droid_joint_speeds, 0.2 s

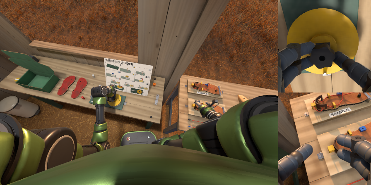R joints 76 -20 135 -117 103 -130, 320 -480 992, 65 -41 -65, -53 -85 0, 34, tips 0 -26 145, 12 25 146, -12 25 146. L joints 1 -8 121 18 -76 154, 459 196 886, 0 0 -100, 90 -44 0, 24, tips 0 19 145, 12 -22 147, -12 -22 146. Torso joints 649. Base. Head -4 62. Camera 96 -5 1636, 47 -3 -88, -7 -100 0

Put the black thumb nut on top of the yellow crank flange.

[0.00, 0.00, 0.00, 0.00, 0.00, 0.00, 0.73, 0.000, 0.000, 0.000, 0.000, 0.000, 0.000, 0.000, 0.000, 0.000, -0.01, 0.00, -0.02, 0.00, 0.02, 0.00, 0.93, 0.000, 0.000, 0.000, 0.000, 0.000, 0.000, 0.000, 0.000, 0.000, 0.000, 0.000, 0.000, 0.00, 0.00, 0.00]
